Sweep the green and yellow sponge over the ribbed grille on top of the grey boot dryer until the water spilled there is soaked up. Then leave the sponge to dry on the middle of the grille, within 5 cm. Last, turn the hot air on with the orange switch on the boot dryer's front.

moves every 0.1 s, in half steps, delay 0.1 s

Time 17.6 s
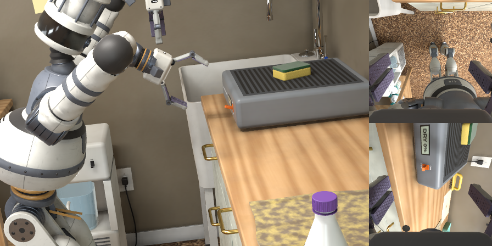C519 R496610656584554504554416503120e451568587 L471585706500600500505500400120e435557755

hold
hold
hold
hold
hold
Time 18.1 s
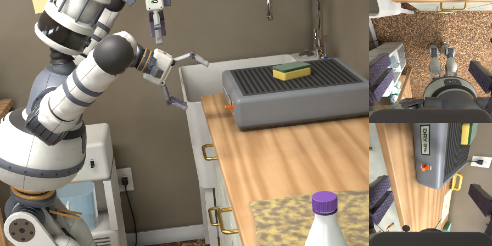C519 R496610656584554504554416503120e451568587 L471585706500600500505500400120e435557755

hold
hold
hold
hold
hold
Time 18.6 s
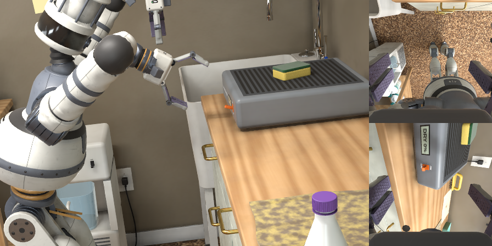C519 R496610657584554504554416503120e451568587 L471585706500600500505500400120e435557755

hold
hold
hold
hold
hold
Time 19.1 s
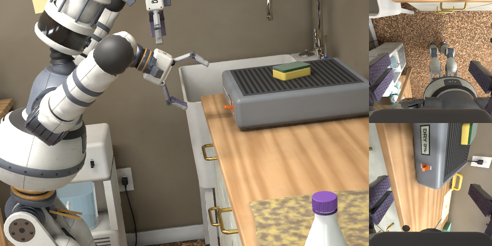C519 R496610657584554504554416503120e451568587 L471585706500600500505500400120e435557755

done
